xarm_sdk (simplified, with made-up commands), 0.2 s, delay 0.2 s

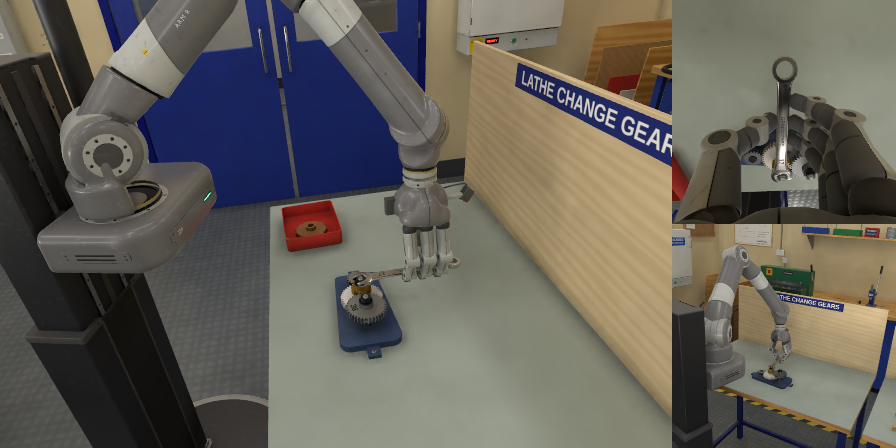R 573 83 86, 1 -7 -100, 27 -96 7, 12, tips 0 -20 175, 30 14 178, 0 15 177, -30 16 177. Base. Camera 544 -642 619, -15 85 -51, 99 12 -9
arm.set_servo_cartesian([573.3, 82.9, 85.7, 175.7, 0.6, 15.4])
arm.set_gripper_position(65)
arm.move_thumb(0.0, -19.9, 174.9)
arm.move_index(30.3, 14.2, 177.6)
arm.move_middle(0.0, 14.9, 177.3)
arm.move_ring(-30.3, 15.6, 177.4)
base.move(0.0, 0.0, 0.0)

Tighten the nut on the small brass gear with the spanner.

arm.set_servo_cartesian([576.1, 69.7, 85.9, 175.8, 1.1, 9.8])
arm.set_gripper_position(0)
arm.move_thumb(0.0, -2.7, 167.7)
arm.move_index(30.3, 4.4, 173.2)
arm.move_middle(0.0, 4.7, 173.6)
arm.move_ring(-30.3, 5.9, 173.7)
